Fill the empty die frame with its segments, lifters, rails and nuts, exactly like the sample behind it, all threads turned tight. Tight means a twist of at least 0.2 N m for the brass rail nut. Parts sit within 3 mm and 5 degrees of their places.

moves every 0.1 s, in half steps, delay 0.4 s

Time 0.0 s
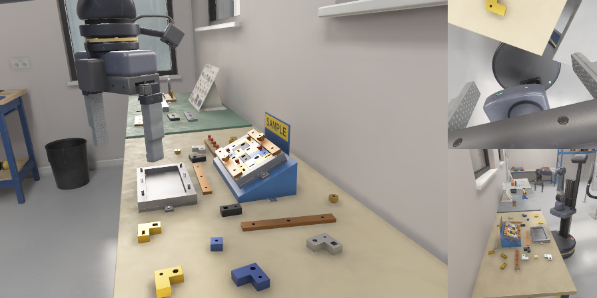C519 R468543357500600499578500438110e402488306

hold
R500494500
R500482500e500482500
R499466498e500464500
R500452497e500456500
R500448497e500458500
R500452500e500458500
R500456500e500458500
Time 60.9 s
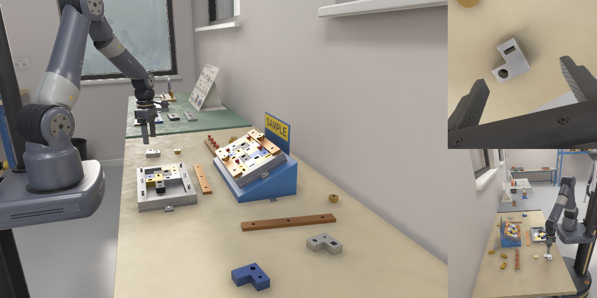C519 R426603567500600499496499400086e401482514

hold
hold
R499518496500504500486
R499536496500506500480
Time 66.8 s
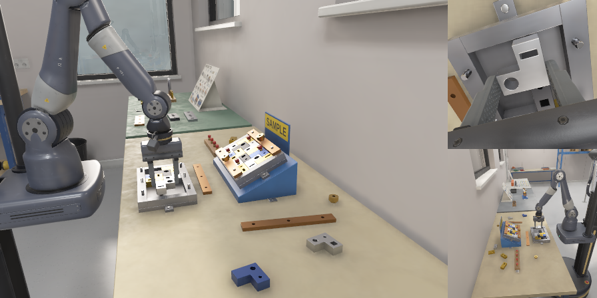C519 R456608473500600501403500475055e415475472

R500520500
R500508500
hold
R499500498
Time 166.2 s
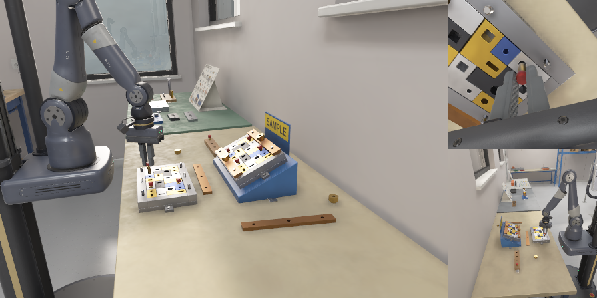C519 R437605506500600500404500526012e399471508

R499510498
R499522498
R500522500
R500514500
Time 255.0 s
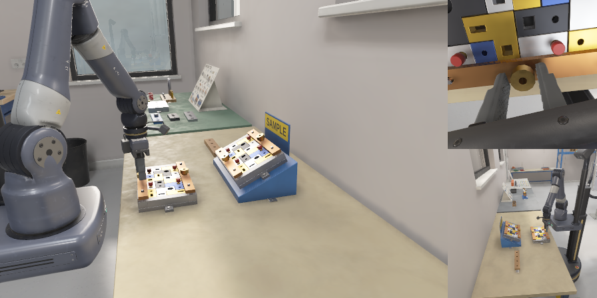C519 R436608486500600500550500414034e416476449

R499500498502382499500
R500498497502382499500
R502498499499382498500
R502500499499382498500
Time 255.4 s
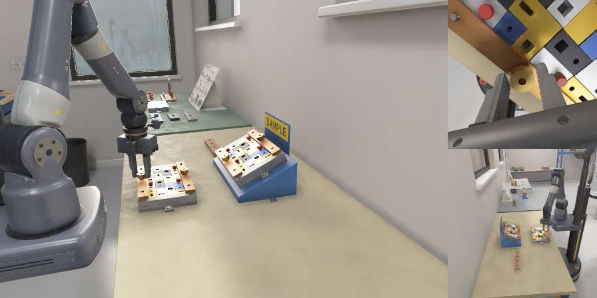C519 R436608486500600500599500484034e416476449

R499500498502380499500
R500498497502384499500
R500498497500384497500
R500500497499384498500
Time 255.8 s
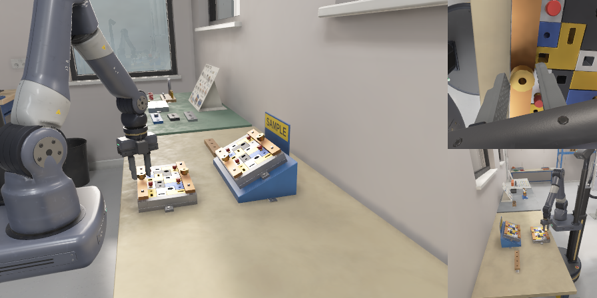C519 R436607486500600500575500566034e416475449

R499500498500382500500
R500500500502398499467
R502498499502440499500
R500498497
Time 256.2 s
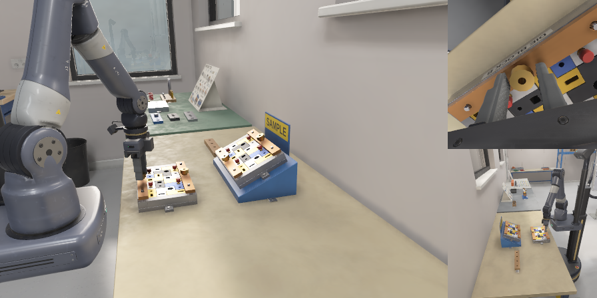C519 R436608486500600501496499600034e416475449

hold
R499498498500516500500
R499498498500560500500
R499498498501598502500
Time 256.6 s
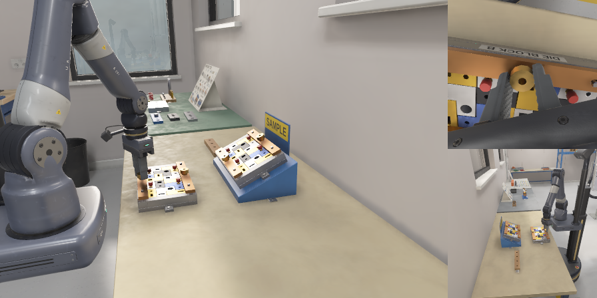C519 R436608486500600501432499574026e416476449

R499498498500614503500
R499498498500618503500
R499498498501618502500
R500498500501618502500
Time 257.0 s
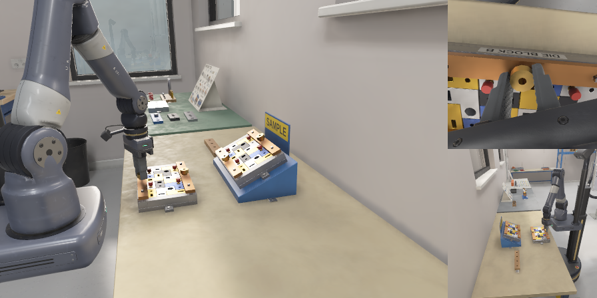C519 R436608486500600500447500585026e416476449

R500498500501616502500
R500498500501616502500
R500498500501618502500
R500498500501618502500
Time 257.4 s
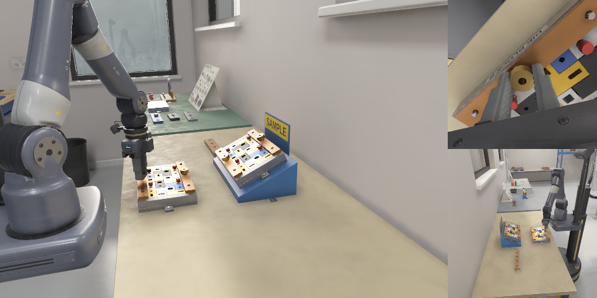C519 R436608486500600500531500595026e416476449

R500498500502618503500
R500498500502618503500
R500498500501618502500
R500498500501618502500
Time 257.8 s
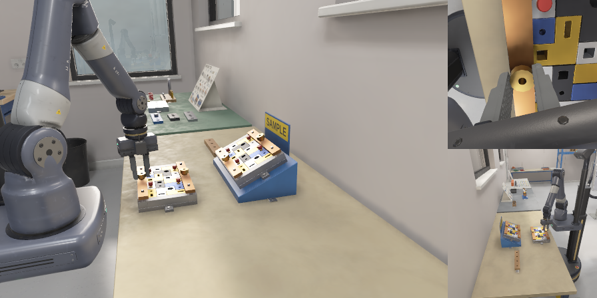C519 R436608486500600500593500537026e416476449

R500498500501618502500
R500498500502618503500
R500498500502618503500
R500498500501618502500
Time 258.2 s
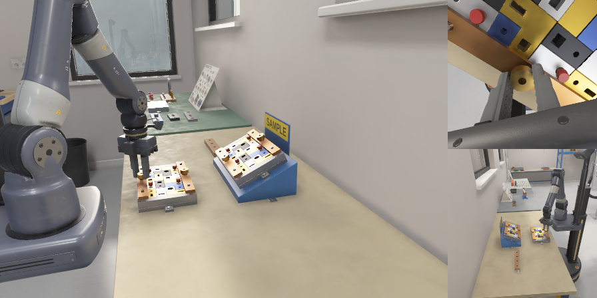C519 R436608486500600500587500451026e416476449

R500498500501618502500
R502498499501618502500
R502498499501616502500
R502498499501618502500
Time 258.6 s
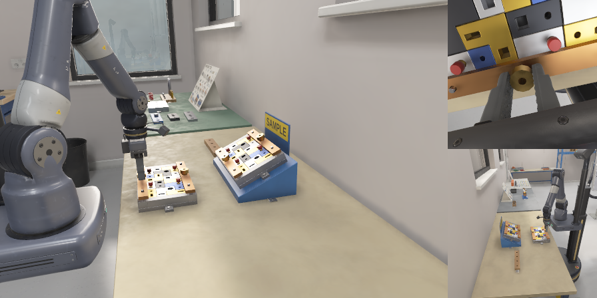C519 R436608486500600500518500402026e416476449

R502498499501618502500
R502498499501618502500
R502498499501618502500
R500498500501602502500
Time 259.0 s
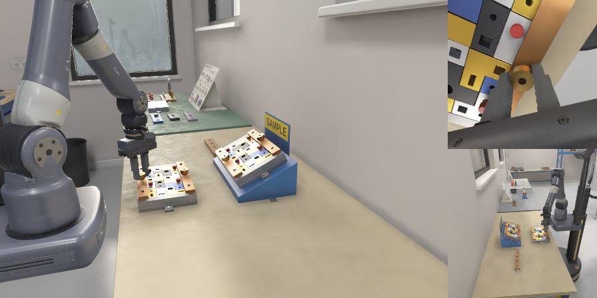C519 R436608486500600500435500424026e416476449

R499498498500558500500
hold
hold
R499498498501500502510
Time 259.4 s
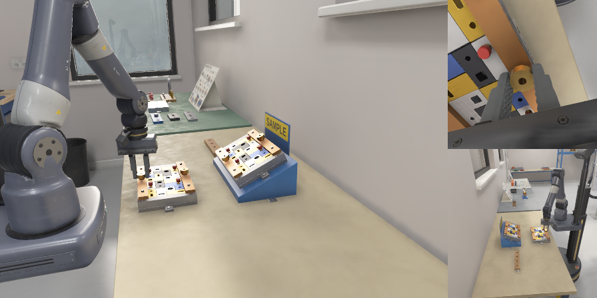C519 R436608486500600501400500503026e416476449

R500498497501500502508
R500500497500498500500
R500500497500464500500
R499500498500416500500
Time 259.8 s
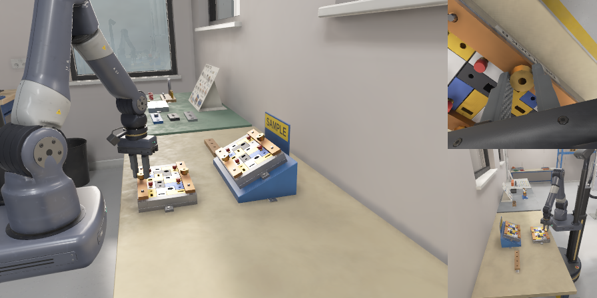C519 R436608486500600500404500528026e416476449

R499498498499390498500
R499498498500384497500
R502500499502384499500
R500500497500384500500
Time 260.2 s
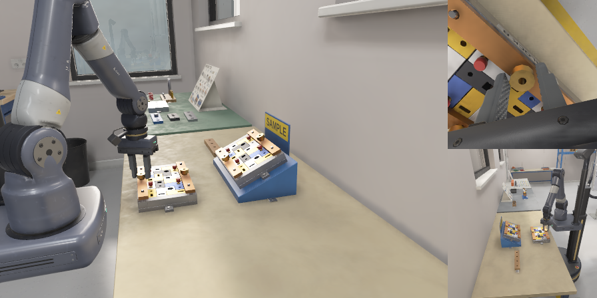C519 R436608486500600501402499517034e416476449

R500500497499382498500
R500498497500382497500
R499498498502384499500
R499498498500384500500
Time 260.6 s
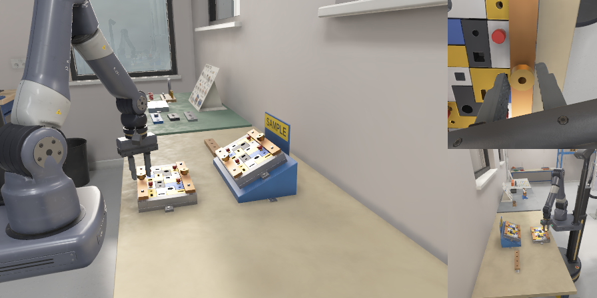C519 R436608487500600501422500437034e416476449

R500500497500382500500
R502500499500384500500
R502500499500382497500
R499500498500382497500
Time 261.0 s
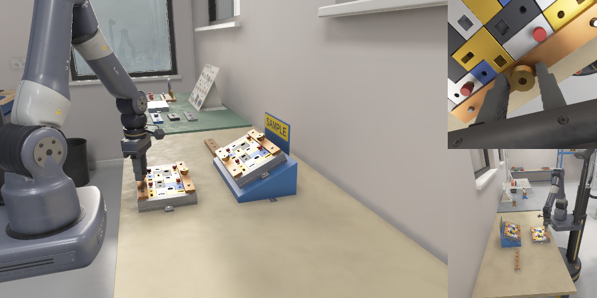C519 R436608486500600501499501400034e416476449

R499498498500382497500
R500498497500382500500
R500498497500382500500
R500500497500382497500
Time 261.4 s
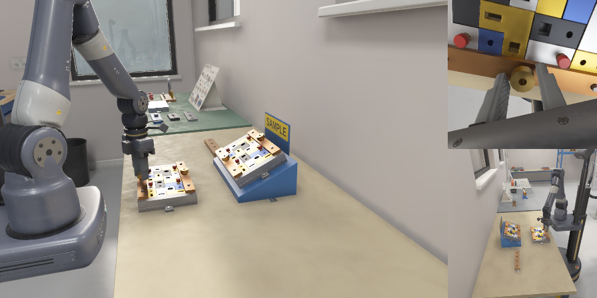C519 R436608487500600501577501436034e416476449

R499500498500382497500
R499500498499382498500
R502498499500382500500
R502498499502384499500
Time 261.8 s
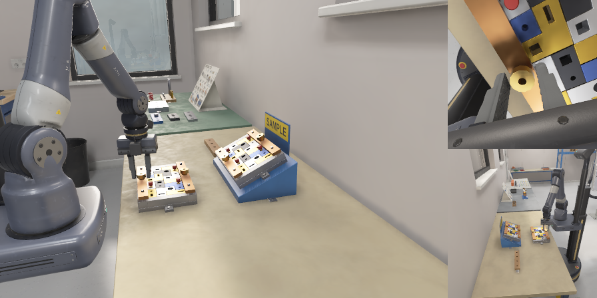C519 R436608486499600500598501519034e416476449

R500498497502382499500
R499500498500382497500
R500500500500382497500
R500500497500386500467
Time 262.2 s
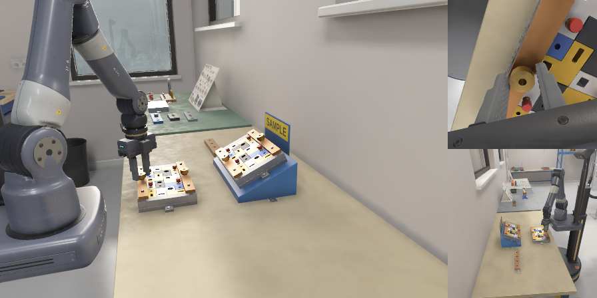C519 R436608486499600500547500588034e416476449

R500498497500418500500
R500498497500466500500
hold
hold
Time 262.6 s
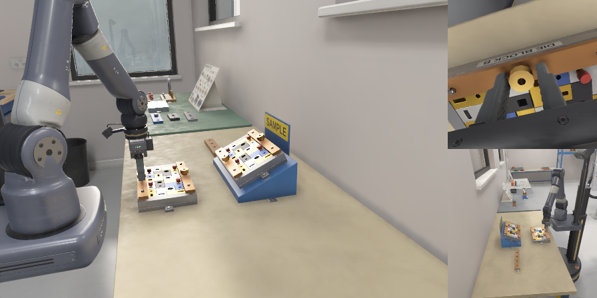C519 R436608487500600501462499592034e416476449

R499498498500536500500
R499498498500584500500
R499498498501610502500
R499498498501616502500
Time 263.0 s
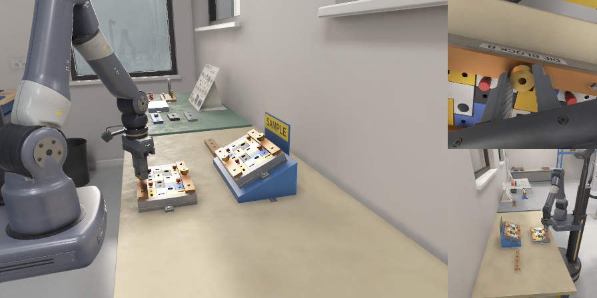C519 R436608486499600500431499572026e416476449

R499498498501618502500
R500498500501616502500
R500500500501618502500
R500500500501618502500
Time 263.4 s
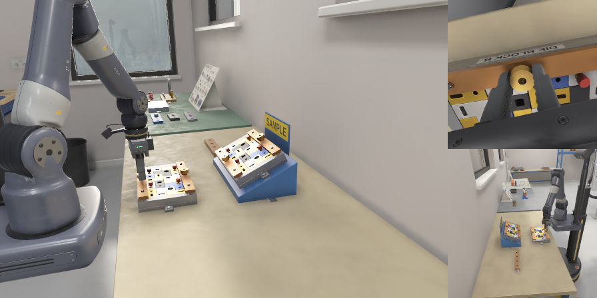C519 R436608486500600500475500597026e416476449

R500500500501618502500
R500500500500618503500
R500500500500618503500
R500498500501616502500
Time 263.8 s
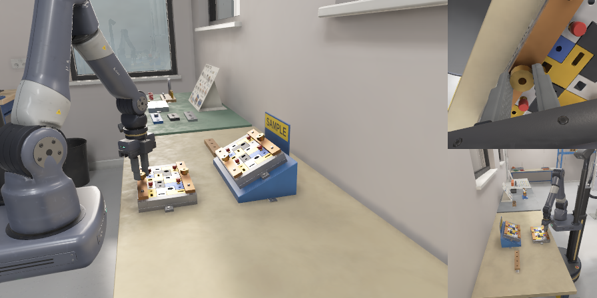C519 R436608486500600500559500581026e416476449

R500498500501616502500
R500498500501618502500
R500498500502618503500
R500498500502618503500
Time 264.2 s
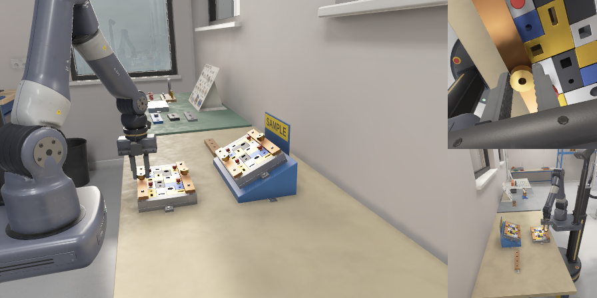C519 R436608486500600500600500505026e416476450

R500500500501618502500
R500500500501616502500
R500500500501618502500
R502500499501618502500
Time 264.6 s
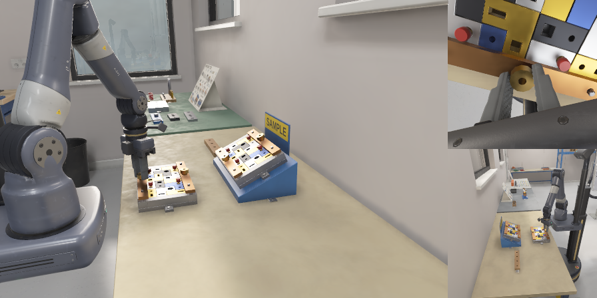C519 R436608486500600500567500426026e416476450

R502500499501620502500
R502500499501618502500
R502500499500616500500
R502500499500618500500
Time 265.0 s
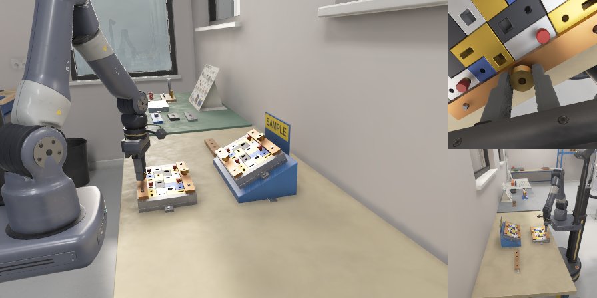C519 R436608486500600500486500401026e416476450

R502500499501616502500
R500500500501616502500
R499500498500582503500
R499500498500534503500
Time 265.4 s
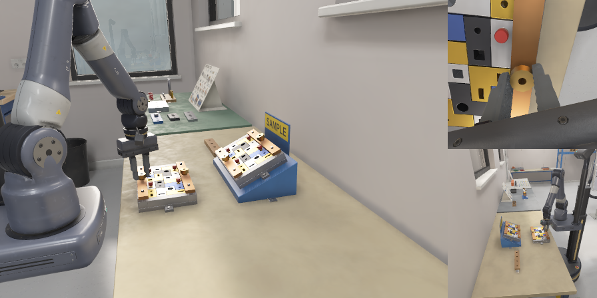C519 R436608486500600500414500449026e416476450

hold
hold
R499498498500500500510
R499498498500500500508
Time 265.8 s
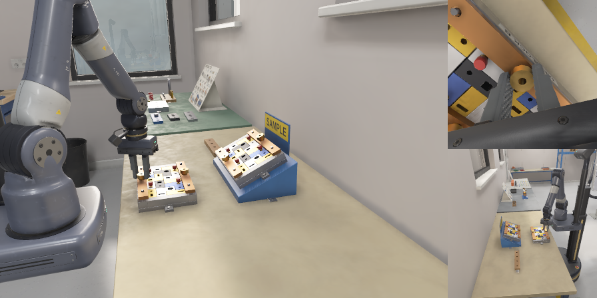C519 R436608486500600500403500524026e416476450

R500500497
hold
R502500499501498502500
R499498498500464500500
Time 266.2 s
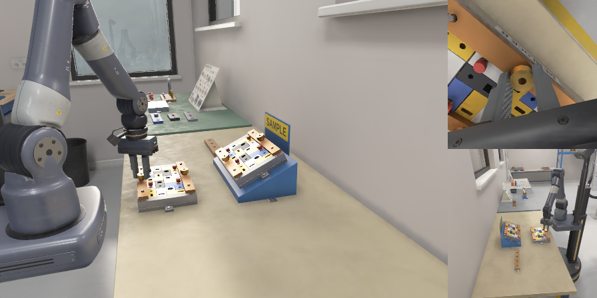C519 R436608486500600500404500528029e416476450

R499498498502418499500
R499498498502390499500
R500500497499384498500
R500500497499382498500
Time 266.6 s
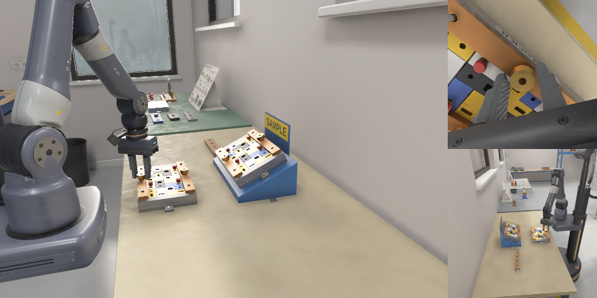C519 R436608486500600500404499527034e416476450

R502500499502382499500
R502498499502382499500
R499498498499384498500
R499498498499382498500
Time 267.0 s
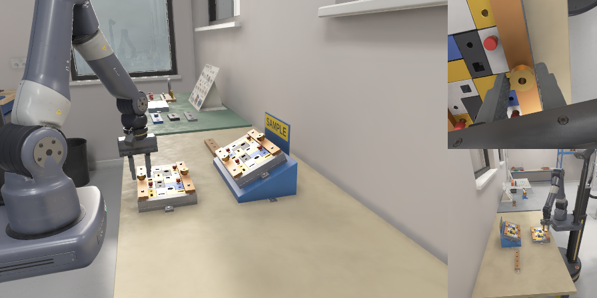C519 R436608486500600500410500456034e416476450

R500500497500382500500
R500500497500384500500
R499500498502382499500
R499498498502380499500
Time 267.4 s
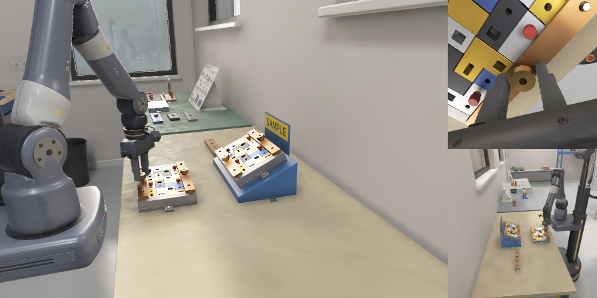C519 R436608486500600500477500403034e416476450

R500498497499384498500
R502500499499382498500
R502500499502382499500
R500498497502382499500
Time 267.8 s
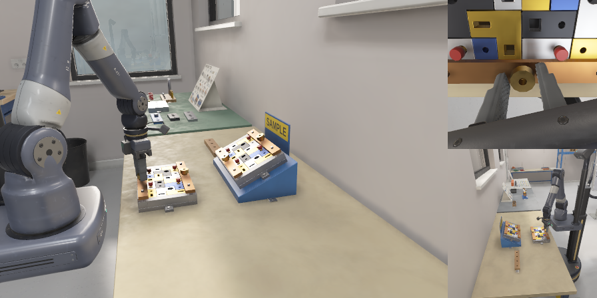C519 R436608487500600501561501421034e416476450

R499498498500382497500
R499500498499382498500
R500500497499382498500
R500500497500382500500
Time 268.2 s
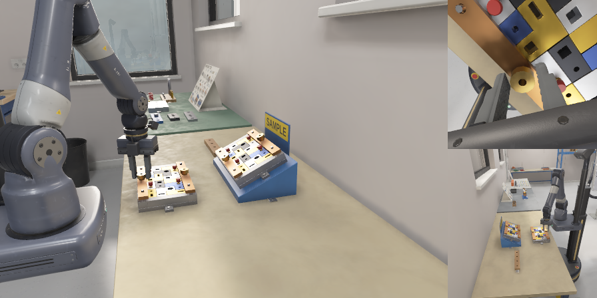C519 R436608487500600501600500497034e416476450

R499498498502384499500
R500498500502384499500
R500498497502382499500
R500500497500382497500
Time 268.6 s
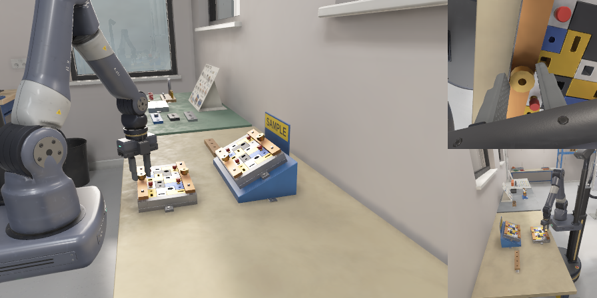C519 R436608486500600500565500576034e416476450

R500500497500382497467
R499500498500418500500
R502500499500466500500
hold
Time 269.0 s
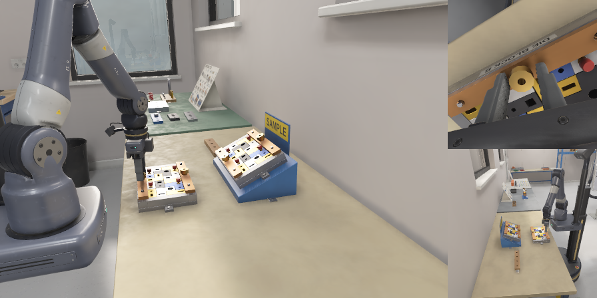C519 R436608486499600501483499599034e416476450

R500498500500502500500
R500498500500536500500
R500500500500584500500
R500500500501610502500
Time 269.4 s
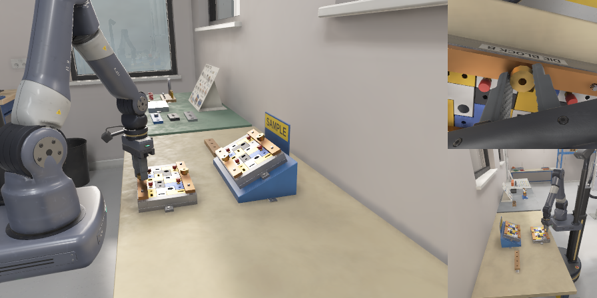C519 R436608486500600500430500572026e416476450

R500500500501618502500
R500500500501620502500
R500500500501620502500
R500500500501618502500
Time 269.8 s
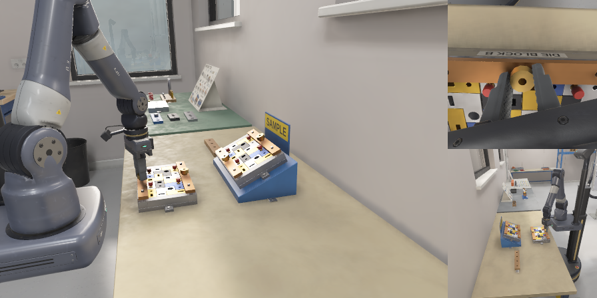C519 R436608486500600500454500589026e416476450

R500500500501618502500
R500500500501618502500
R500500500500616503500
R500500500500616503500
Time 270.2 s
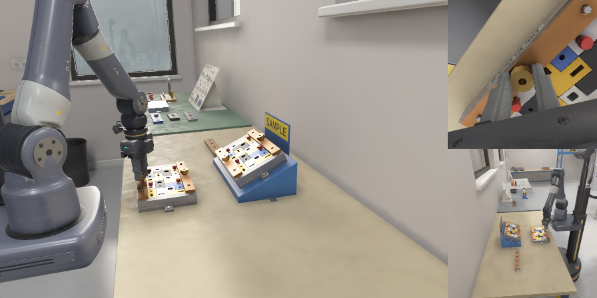C519 R436608486500600500540500592026e416476450

R500500500501618502500
R500500500501618502500
R500500500501618502500
R500500500501616502500
